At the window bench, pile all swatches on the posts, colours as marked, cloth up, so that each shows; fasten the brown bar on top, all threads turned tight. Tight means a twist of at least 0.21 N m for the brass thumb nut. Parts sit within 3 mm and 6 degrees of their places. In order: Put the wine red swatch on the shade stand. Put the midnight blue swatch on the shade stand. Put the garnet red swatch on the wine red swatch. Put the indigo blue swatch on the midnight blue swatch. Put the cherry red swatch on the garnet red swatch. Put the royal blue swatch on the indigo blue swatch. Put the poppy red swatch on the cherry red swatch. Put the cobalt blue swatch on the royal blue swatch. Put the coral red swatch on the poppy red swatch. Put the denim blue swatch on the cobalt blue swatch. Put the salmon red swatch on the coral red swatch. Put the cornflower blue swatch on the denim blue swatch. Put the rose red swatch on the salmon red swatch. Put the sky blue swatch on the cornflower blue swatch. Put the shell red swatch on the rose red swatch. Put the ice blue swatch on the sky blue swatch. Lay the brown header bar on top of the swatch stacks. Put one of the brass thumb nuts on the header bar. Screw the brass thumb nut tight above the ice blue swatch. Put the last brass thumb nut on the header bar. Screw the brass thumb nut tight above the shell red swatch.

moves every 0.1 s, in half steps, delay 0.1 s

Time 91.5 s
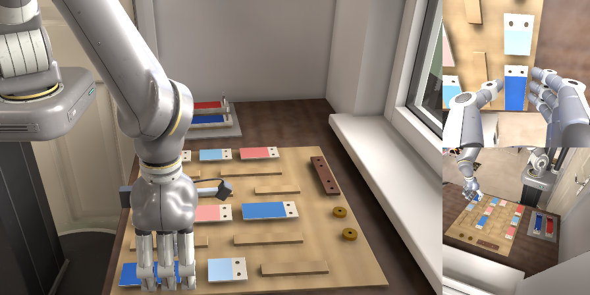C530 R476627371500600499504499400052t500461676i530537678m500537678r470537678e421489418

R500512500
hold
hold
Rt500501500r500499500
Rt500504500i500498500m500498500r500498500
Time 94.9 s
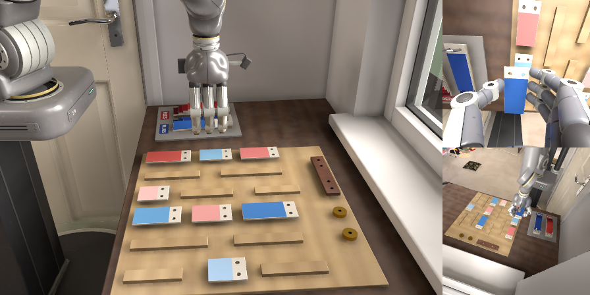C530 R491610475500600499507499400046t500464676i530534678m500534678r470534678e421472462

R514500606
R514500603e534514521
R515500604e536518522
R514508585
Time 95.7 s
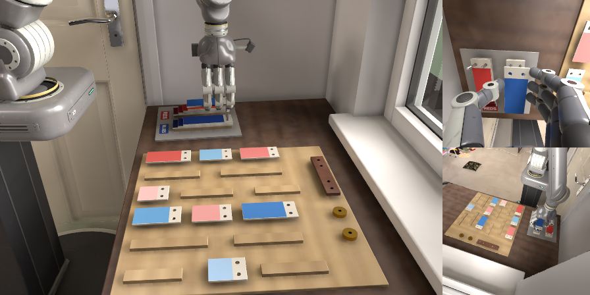C530 R496613512500600499508499400046t500464676i530534678m500534678r470533678e434478472

hold
hold
R500508500501498503500
R500514500503498504500
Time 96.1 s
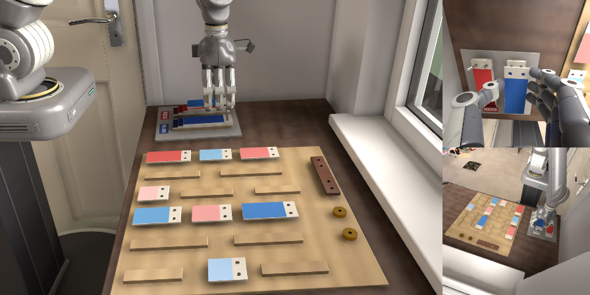C530 R496613512500600500508500400046t500464676i530534678m500534678r470533678e435478472

R500512500
R498504499
hold
R503500499
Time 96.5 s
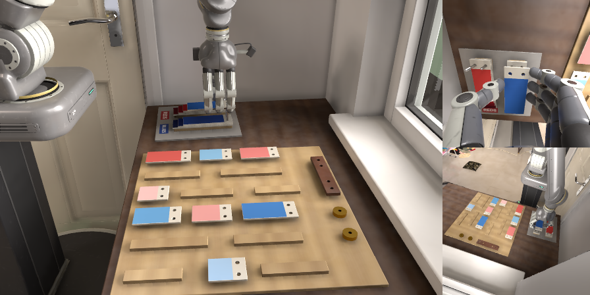C530 R496616512498600501509501400046t500464676i530534678m500534678r470533678e437479472

R503502499
R501504503
R499512502
R498518499i500499500m500498500r500497499
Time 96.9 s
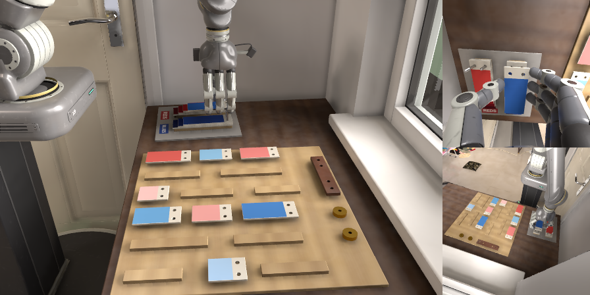C530 R496616512498600501509501400046t500464676i530534678m500534678r470533678e437479472

R498514499
R498506499
R501500498
R503500499
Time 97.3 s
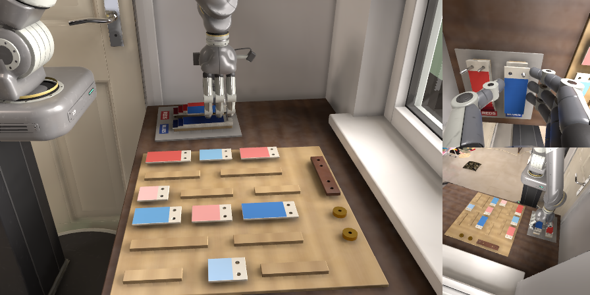C530 R496619512498600501509501400046t500464676i530534678m500534678r470533678e439480472

R502500501
R499504502
R499516502
R500528500
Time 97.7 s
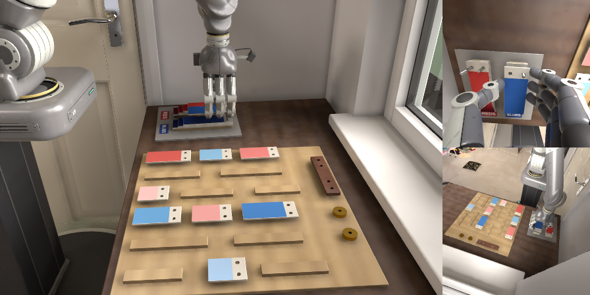C530 R496619512498600501509501400046t500464676i530534678m500534678r470533678e439481472

R499530497
R498522499
R500512500
hold
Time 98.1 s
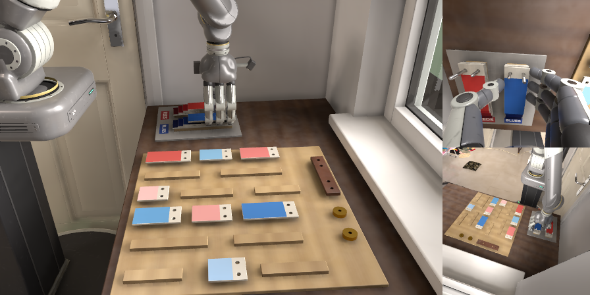C530 R496625512498600501509501400046t500464676i530534678m500534678r470533678e443483473

R500500500
hold
Rt500504499m500498500
Rt500501500i500499500m500499500r500499500
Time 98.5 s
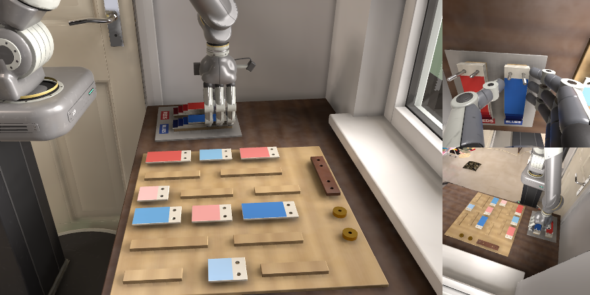C530 R496626512498600501509501400047t500464676i530534678m500534678r470533678e443483473

Rt500499500i500501500m500501500r500501500
Rt500498500i500502500m500502500r500502500
Rt500498500i500503500m500503500r500502500
Ri500502500m500502500
R500496500m500501500r500501500
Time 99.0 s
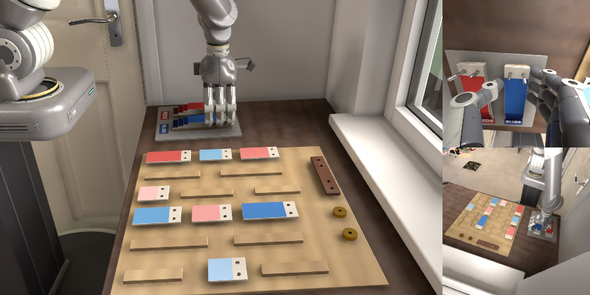C530 R496626512498600501509501400050t500462676i530536678m500536678r470535678e443483473

R500480500r500501500
R501460498r500501500
R496436494r500501500
R490424484e444466483
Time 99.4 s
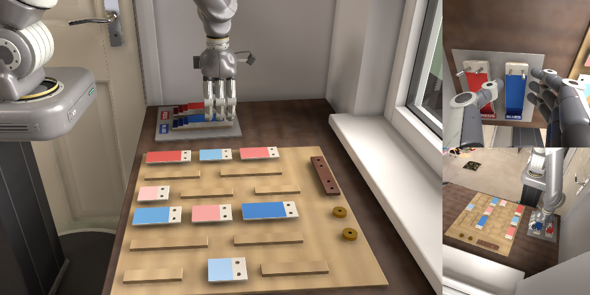C530 R496621512499600501509501400052t500462676i530537678m500536678r470536678e440481473

R473446455499502502500e442468478
R459480426e444472479
R452502413500502500500e445476481
R450506412498504499500e447478485
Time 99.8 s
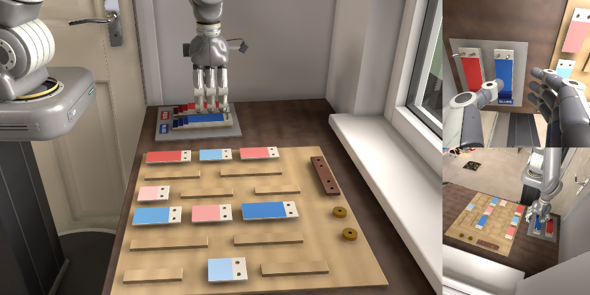C530 R491610503498600501508501400052t500462676i530537678m500536678r470536678e427474469

R449506414e450482488
R449508414497502501500
R449508414497502501500
R452510416498502499500
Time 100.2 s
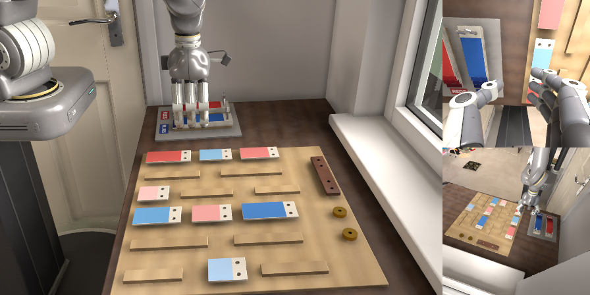C530 R478612481499600500506500400052t500462676i530537678m500536678r470536678e415470466

R457524425498502499500
R465540440497502501500
R481544466
R493538487
